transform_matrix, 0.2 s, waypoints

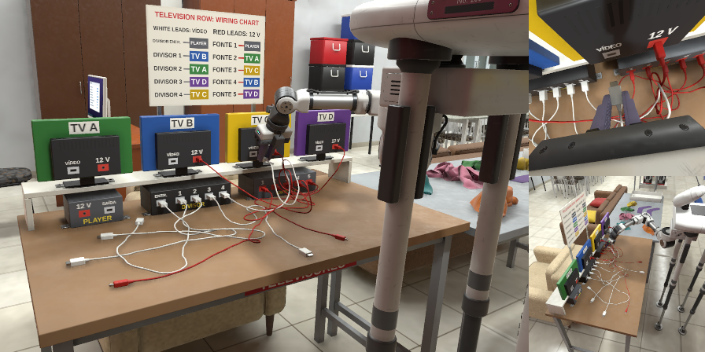R 791 24 176, 50 -1 -86, 0 -100 0, 20. Base. Camera -399 771 467, 82 -52 -25, -53 -85 3
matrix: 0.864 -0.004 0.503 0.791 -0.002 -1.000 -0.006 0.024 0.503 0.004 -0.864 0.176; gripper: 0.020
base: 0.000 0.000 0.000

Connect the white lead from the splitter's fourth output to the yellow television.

matrix: 0.861 -0.006 0.509 0.813 -0.005 -1.000 -0.004 0.024 0.509 0.001 -0.861 0.174; gripper: 0.000
